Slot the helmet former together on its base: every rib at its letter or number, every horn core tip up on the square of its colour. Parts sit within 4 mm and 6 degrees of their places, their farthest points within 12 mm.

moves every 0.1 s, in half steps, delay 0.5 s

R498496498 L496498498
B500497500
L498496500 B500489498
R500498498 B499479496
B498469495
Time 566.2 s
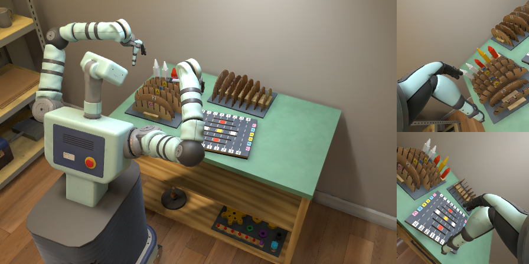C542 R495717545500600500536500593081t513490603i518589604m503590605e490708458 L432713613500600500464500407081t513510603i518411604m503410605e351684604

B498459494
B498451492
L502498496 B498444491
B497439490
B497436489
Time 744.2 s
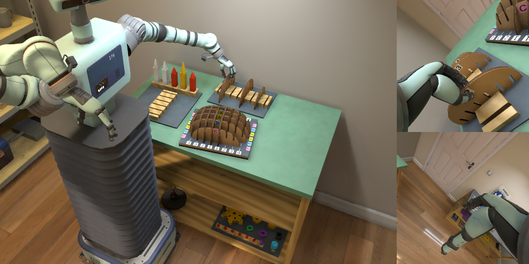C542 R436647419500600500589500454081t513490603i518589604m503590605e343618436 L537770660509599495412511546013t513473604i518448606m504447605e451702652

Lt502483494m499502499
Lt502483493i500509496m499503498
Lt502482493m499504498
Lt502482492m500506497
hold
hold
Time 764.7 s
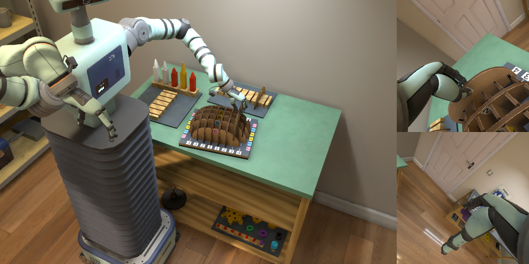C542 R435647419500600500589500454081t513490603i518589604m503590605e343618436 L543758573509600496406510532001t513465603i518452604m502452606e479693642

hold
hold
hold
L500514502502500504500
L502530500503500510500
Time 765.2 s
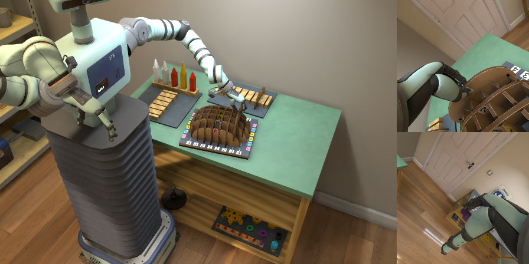C542 R436647419500600500589500454081t513490603i518589604m503590605e343618436 L543760572509600496406510532001t513465603i518452604m502452606e479695641

L502536500503500512500
L502536500503500512500
L500530500
L500522500
L498512502
hold
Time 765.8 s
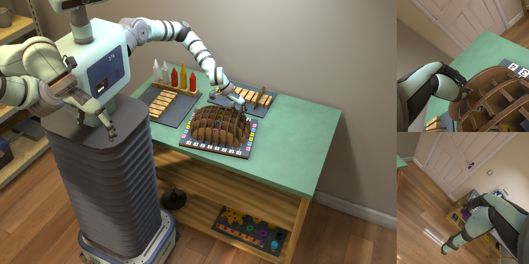C542 R435647419500600500589500454081t513490603i518589604m503590605e343618436 L543763573505600497406506533001t513465603i518452604m502452606e480696640

hold
hold
L500500502t502488496i500507498m501501500
L502496500t501496499i500502499
Lt500501500i500499500m500499500
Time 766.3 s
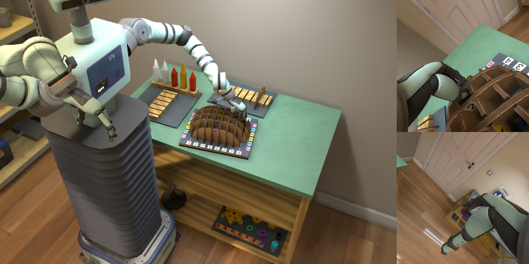C542 R435647419500600500589500454081t513490603i518589604m503590605e343618436 L543769572500600499405501533000t513465604i518452604m502452606e481699637

Lt500501500
Lt500501499i500498500m499498499
Lt500502500i500497500m499497500
Lt500503500i500496500m500496500
L498486502t500503500i500498500m500497500
L498466502t500502500i500499500
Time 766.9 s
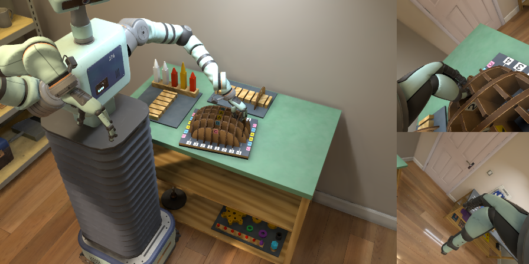C542 R436647419500600500589500454081t513490603i518589604m503590605e343618436 L543769572500600499405500533004t513468604i518451604m502451606e481699637

L500446502t500502500m500498500
L500430502500502500500t500502500i500501500m501499500
L498418504500504500500i500500501
L500406508500508500500t500502501
L501398512500510500500
L499396512502510500500t500502500
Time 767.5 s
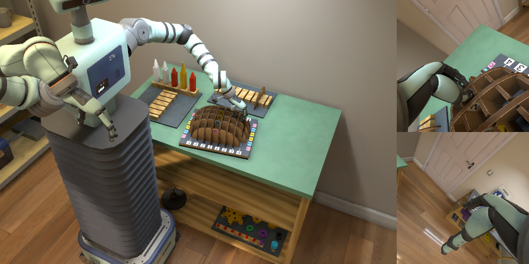C542 R436647419500600500589500454081t513490603i518589604m503590605e343618436 L543766573500600499405500533011t513471604i518448604m502447606e481697638

L499402512502510500500t500501500
L501414512500510502500
L502428508500508500500
L500448508500506500500m501501500
L500468506500504500500
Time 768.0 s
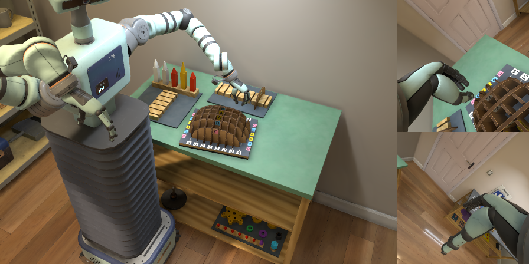C542 R436647419500600500589500454081t513490603i518589604m503590605e343618436 L543744574500600499407501537014t513474605i518447605m503446606e483680644

L500484504
L500494502500502500500
hold
hold
R498496500 L498496500
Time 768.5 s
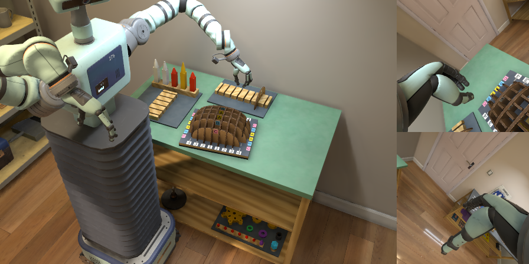C542 R436647419500600500589500454081t513490603i518589604m503590605e343618436 L544723577500600500411500545015t513475605i518447605m503446606e480662646

Re502504502 Le500496498
Re502512504 Le500496498
Re504520506 L498496500e498502498
R498494500e506524506 Le496502498
Re508528508 Le494502498
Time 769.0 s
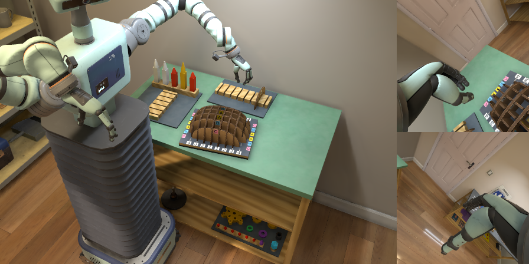C542 R436647419500600500589500454081t513490603i518589604m503590605e343618436 L544721577500600500411500546015t513475605i518447605m504447606e480660646

Re510528509 Le494500496
Re510528509 Le494498494
Re510526509 Le492498494
R496498502e510526509 L498496500e492498494
Re508522506 L498498500e494498494
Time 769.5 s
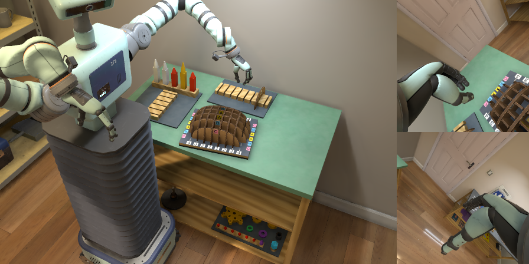C542 R436647419500600500589500454081t513490603i518589604m503590605e344621437 L544721577500600500411500546015t513475605i518447605m504447606e480660646

R498498500e508514504 Le496498494
Re504508502
hold
hold
L517502509
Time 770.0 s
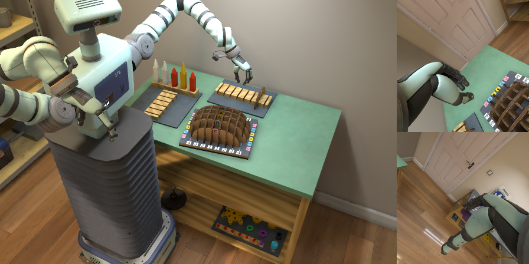C542 R436647419500600500589500454081t513490603i518589604m503590605e347629440 L544721577500600500411500546015t513475605i518447605m504447606e478660644

L541508518
L563520526498500498500
L576534533
L580546537498500496500
L578550541
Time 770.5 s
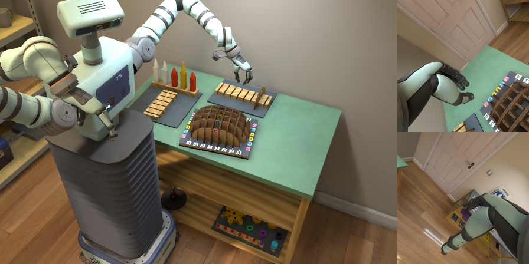C542 R436647419500600500589500454081t513490603i518589604m503590605e348631440 L545721578500600500411500546015t513475605i518447605m504447606e477660643

L571552548500498496500
L565552554500498494500
L554554561
L544556571498500494500
L531558578
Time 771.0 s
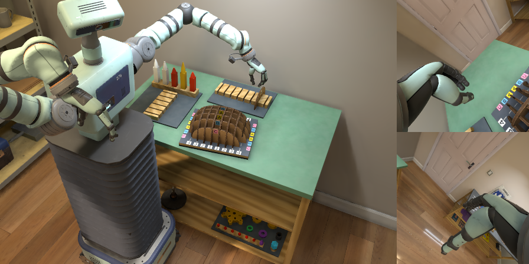C542 R436647419500600500589500454081t513490603i518589604m503590605e348631440 L566732587501600498411502546015t513475605i518447605m504447606e486679642

L519556583500498494500
L509554589
L499552590500500496500
L489550587498500496500
L485548585
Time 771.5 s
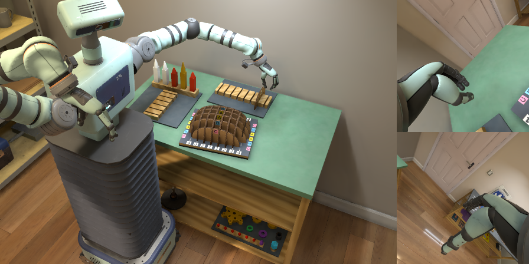C542 R436647419500600500589500454081t513490603i518589604m503590605e348631440 L580747604504600496411506546015t513475605i518447605m504447606e490694639

L483544575500500496500
L484540563
L487534545
L492524526
L495510510
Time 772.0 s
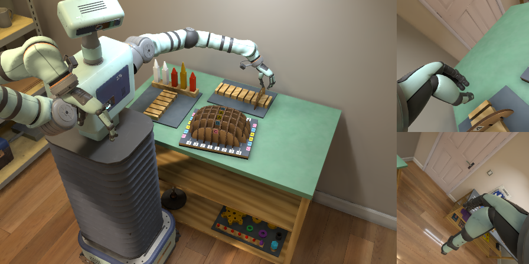C542 R436647419500600500589500454081t513490603i518589604m503590605e348631440 L580761626507600495411509546015t513475605i518447605m504447606e487703640

hold
hold
hold
hold
L500510500
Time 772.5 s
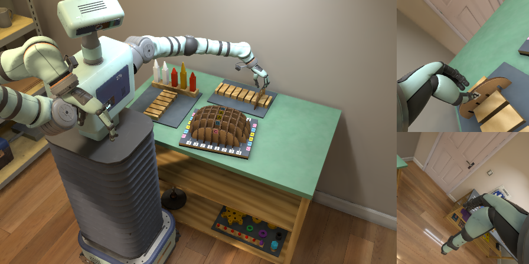C542 R436647419500600500589500454081t513490603i518589604m503590605e348631440 L578771639509599495412510546015t513475605i518447605m504447606e486711637

L500522500
L500524500
L498522500
L498512500
hold
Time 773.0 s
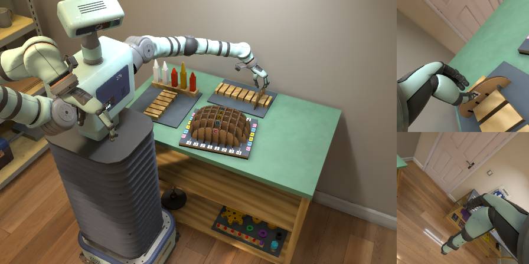C542 R436647419500600500589500454081t513490603i518589604m503590605e348631440 L578772639509599495412510546015t513475605i518447605m504447606e487712636

hold
hold
hold
Lt500493500i500505500m500506500
Lt501490499i500507498
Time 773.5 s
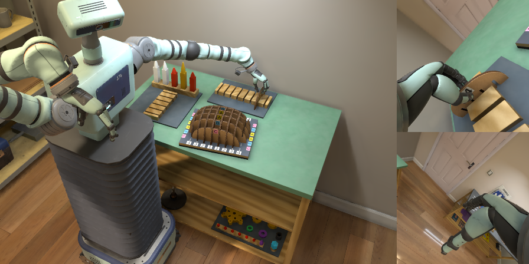C542 R436647419500600500589500454081t513490603i518589604m503590605e348631440 L578778639509599495412510546015t513475605i518447605m504447606e489715633

Lt501489499i500508498
Lt501492498i500509497
Lt501489497i499508497m499502499
Lt501486495i499509496m499503498
Lt501483494i499509496m499504498
Lt502482493m500504497
Lt502482492m501505497
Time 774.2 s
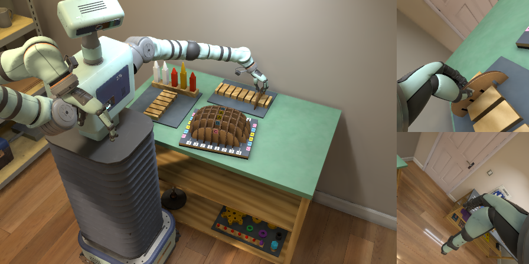C542 R436647419500600500589500454081t513490603i518589604m503590605e348631440 L578778639509600495412510546003t513468605i518453604m504452606e489715633

Lt502482492m502506497
hold
hold
hold
hold
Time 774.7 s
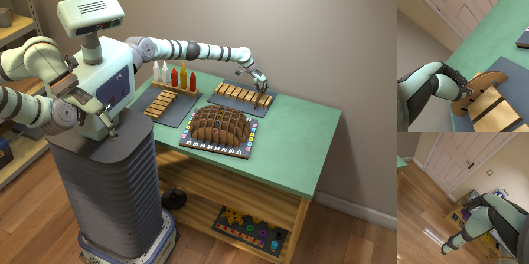C542 R436647419500600500589500454081t513490603i518589604m503590605e348631440 L578778639509600495412510546001t513466605i518453604m502452605e489715633

L496494498
hold
hold
hold
hold
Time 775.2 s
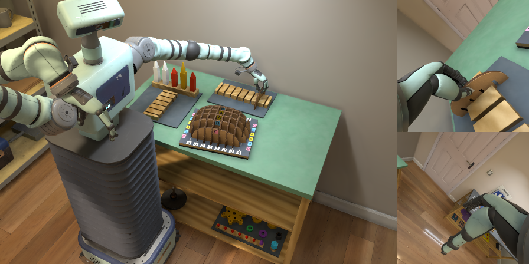C542 R436647419500600500589500454081t513490603i518589604m503590605e348631440 L578778639509600495412510546001t513465604i518452605m504452605e489715633

L498482498
L498466498
L496458500
L496454500
L498456500
L498464500
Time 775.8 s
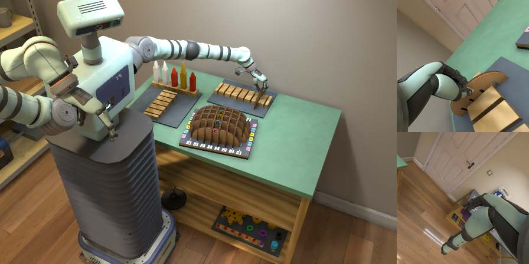C542 R436647419500600500589500454081t513490603i518589604m503590605e348631440 L578778639509600495412510546001t513465604i518452605m504452605e489715633

L498478500
hold
hold
hold
L491478481500498500500
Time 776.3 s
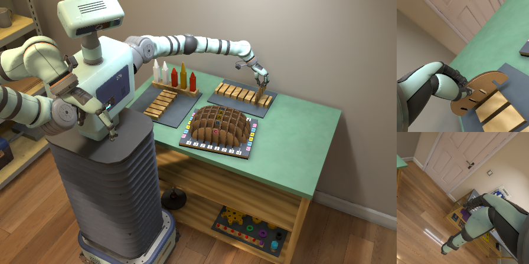C542 R436647419500600500589500454081t513490603i518589604m503590605e348631440 L578767639509600495412510546001t513465604i518452605m504452605e486709639

L482460459500496500500e472454536
L472452436500494500500
L465452418498492500500
L461456408498494500500
L460458405498494502500
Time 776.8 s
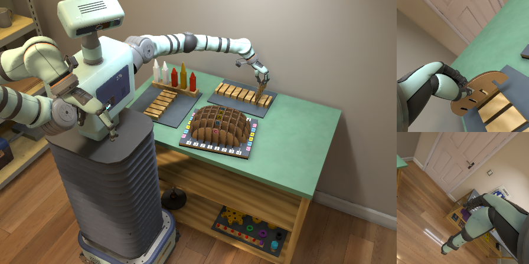C542 R436647419500600500589500454081t513490603i518589604m503590605e348631440 L578765639509600495411510545001t513465604i518452605m504452605e485708639

L462458406498494502500
L461458408498494502500
L461458408498492502500
L461458408500492502500
L461458408498492502500
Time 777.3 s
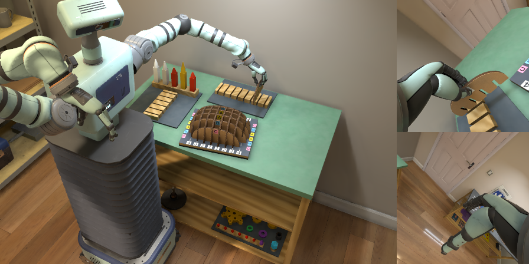C542 R436647419500600500589500454081t513490603i518589604m503590605e348631440 L570754619509599496409510540001t513465604i518452605m504452605e479690648

L461460410498492502500
L463474414498494502500
L467490418498494502500
L474516434
L481538453500496500500
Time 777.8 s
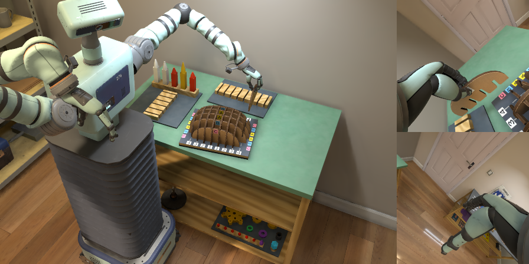C542 R436647419500600500589500454081t513490603i518589604m503590605e348631440 L560744594508600497406509533001t513465604i518452605m504452605e480676646

L487548475
L493544490
L494534498
L496524502
L498512502
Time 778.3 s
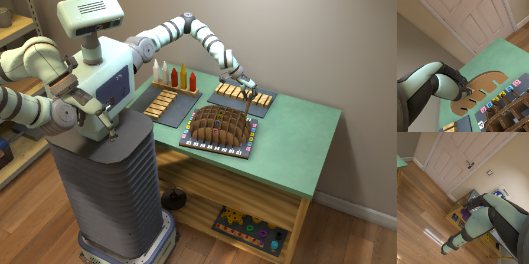C542 R436647419500600500589500454081t513490603i518589604m503590605e348631440 L552743573507600496404508528001t513465604i518452605m504452605e486687643

hold
hold
hold
hold
hold
